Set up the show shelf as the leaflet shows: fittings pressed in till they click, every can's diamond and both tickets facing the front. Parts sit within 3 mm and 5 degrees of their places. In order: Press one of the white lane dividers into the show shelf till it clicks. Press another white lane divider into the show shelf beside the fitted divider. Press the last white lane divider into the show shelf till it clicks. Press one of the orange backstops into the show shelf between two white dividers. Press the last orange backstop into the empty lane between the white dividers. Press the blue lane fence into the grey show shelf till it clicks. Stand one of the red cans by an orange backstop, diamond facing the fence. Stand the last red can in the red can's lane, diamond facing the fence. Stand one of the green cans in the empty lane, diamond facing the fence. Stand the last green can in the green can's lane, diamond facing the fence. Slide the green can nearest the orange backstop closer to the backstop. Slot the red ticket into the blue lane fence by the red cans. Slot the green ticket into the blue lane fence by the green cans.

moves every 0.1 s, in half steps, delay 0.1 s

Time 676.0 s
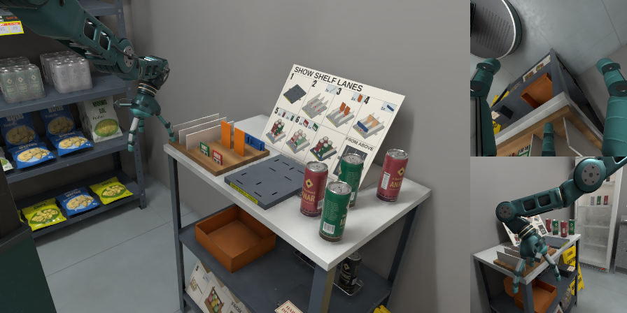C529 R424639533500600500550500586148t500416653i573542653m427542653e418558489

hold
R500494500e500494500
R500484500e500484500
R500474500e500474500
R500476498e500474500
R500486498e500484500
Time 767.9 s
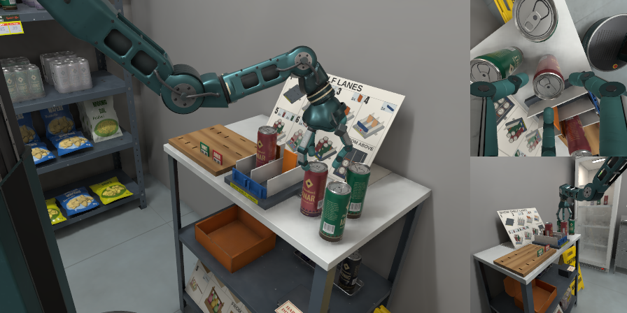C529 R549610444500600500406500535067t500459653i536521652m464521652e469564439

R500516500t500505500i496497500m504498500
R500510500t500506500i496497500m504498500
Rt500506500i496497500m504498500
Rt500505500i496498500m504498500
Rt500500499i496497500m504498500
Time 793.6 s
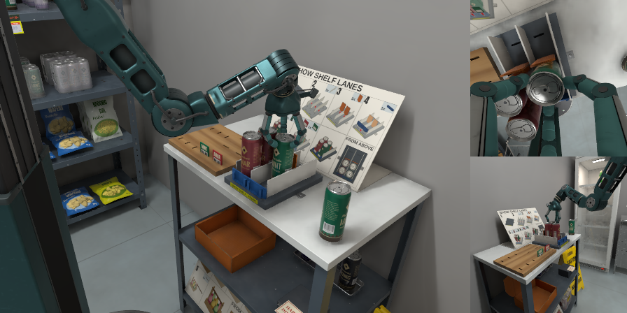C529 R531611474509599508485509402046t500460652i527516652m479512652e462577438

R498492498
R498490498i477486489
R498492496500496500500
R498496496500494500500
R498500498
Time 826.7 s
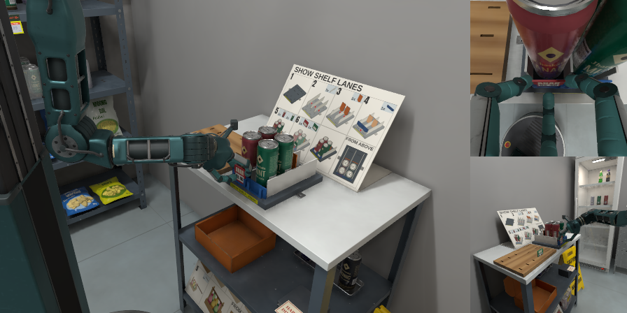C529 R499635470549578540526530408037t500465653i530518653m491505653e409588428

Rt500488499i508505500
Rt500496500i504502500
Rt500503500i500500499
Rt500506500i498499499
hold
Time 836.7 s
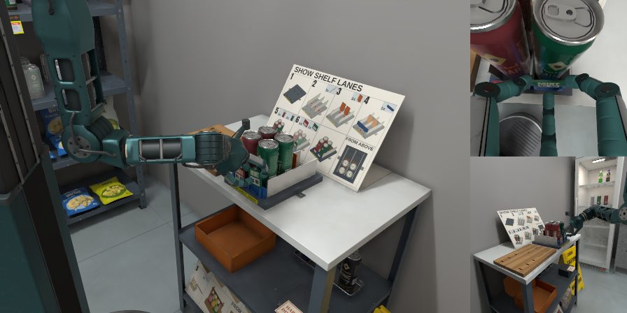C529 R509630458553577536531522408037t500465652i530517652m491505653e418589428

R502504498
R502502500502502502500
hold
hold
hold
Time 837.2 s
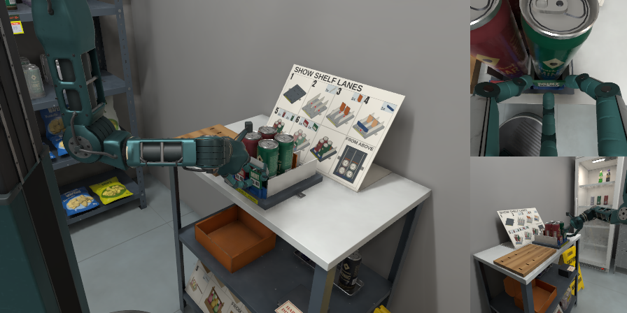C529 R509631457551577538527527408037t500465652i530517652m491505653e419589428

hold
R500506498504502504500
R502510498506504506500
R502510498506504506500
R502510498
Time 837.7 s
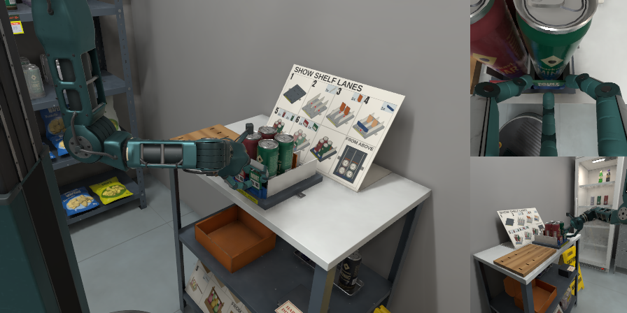C529 R509632457550577539525530408037t500465652i530518652m491505653e419589428

R500506498
hold
hold
R500502500
hold
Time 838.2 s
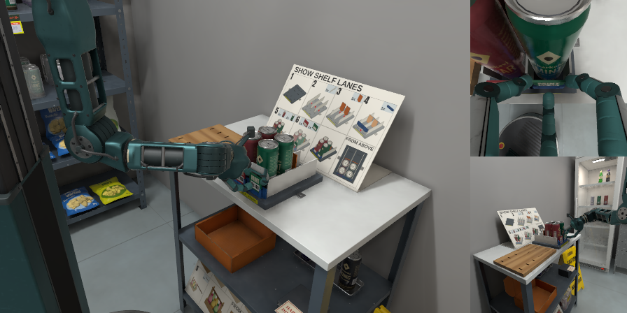C529 R509634457550577540524532408037t500465652i530518652m491505653e420589428

hold
Rt500495500i507504500
Rt500491500i508505500
Rt500489500
Rt500496500i503502500
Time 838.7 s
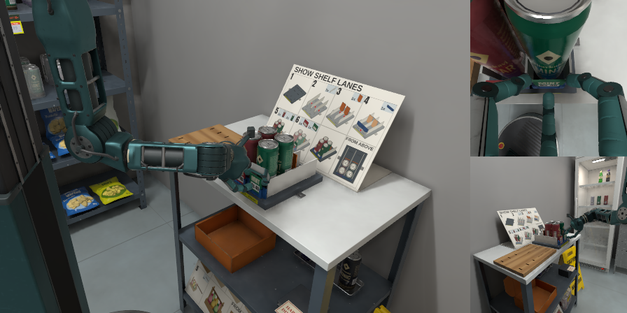C529 R509634457550577540524532408043t500461652i535520652m491505653e420589428

Rt500501500i499500500
Rt500505501i498499500
Rt500508501
Rt500503500
Rt500499500
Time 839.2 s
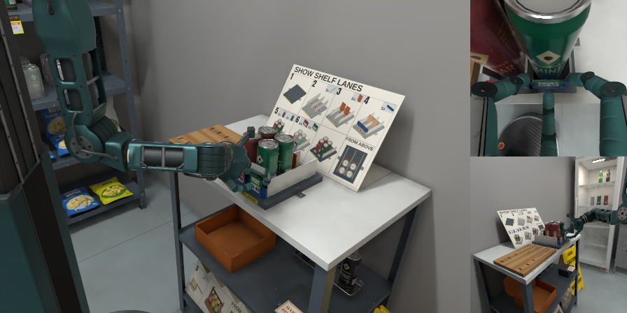C529 R509634457550577540524532408044t500462653i536521652m491505653e420589428

Rt500496500
hold
hold
hold
Rt500499500
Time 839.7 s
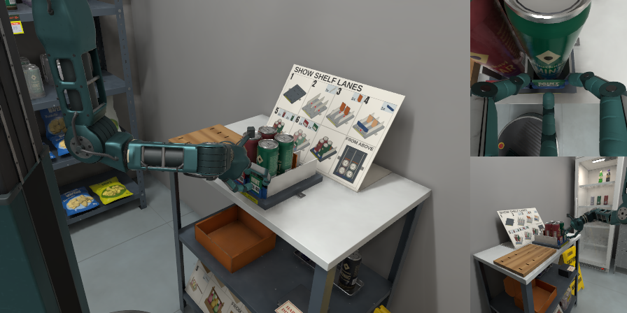C529 R509634457550577540524532408045t500460653i536521652m491505653e420589428

Rt500498500
R498492498
R492478495t500498500
R485464491
R477454489t500501500
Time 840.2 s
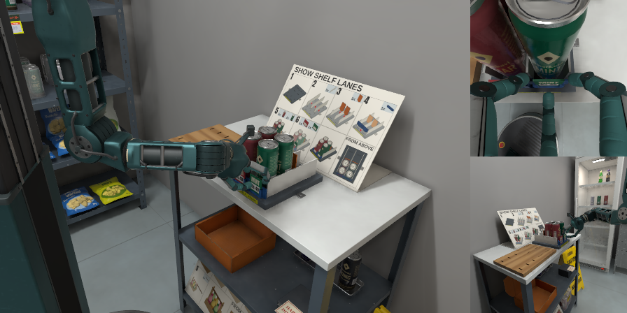C529 R508632456550577540524532408046t500458653i536521652m491505653e419589428

R467442488
R459430487
R459432487i499500501
R469448490
R482470495
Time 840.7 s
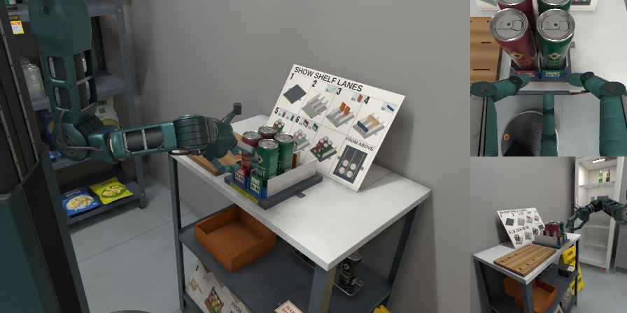C529 R499615453550577540524531408045t500459653i536521652m491505653e412588430

R494488498
hold
hold
hold
hold
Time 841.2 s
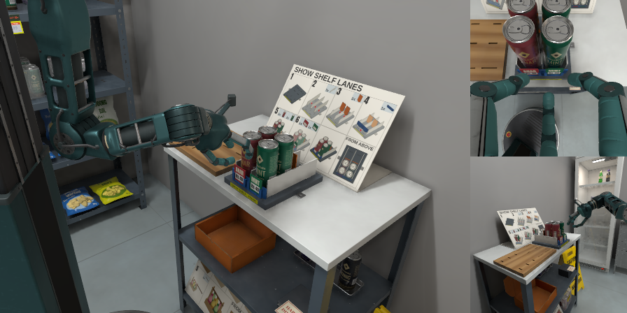C529 R497611452550577540524532408045t500459653i535520653m491505653e411588431

hold
hold
hold
hold
hold
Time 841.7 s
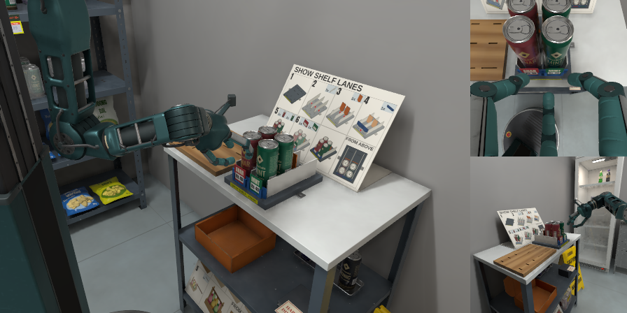C529 R497611452550577540524532408045t500459653i535520653m491505653e411588431

hold
hold
hold
hold
hold
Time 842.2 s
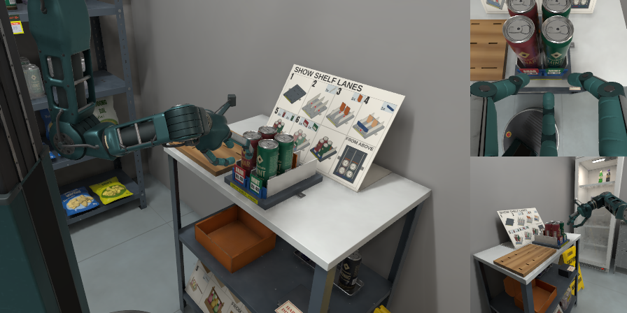C529 R497611452550577540524532408045t500459653i535520653m491505653e411588431

hold
hold
hold
hold
hold
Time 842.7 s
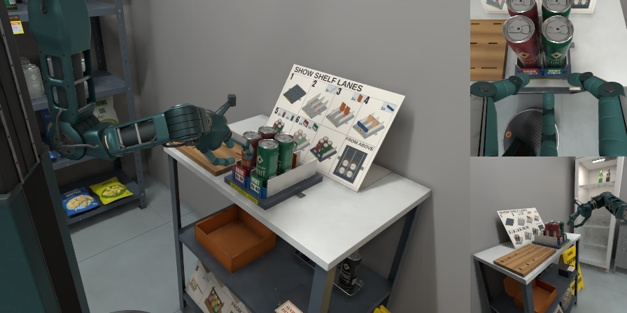C529 R497611452550577540524532408045t500459653i535520653m491505653e411588431

done
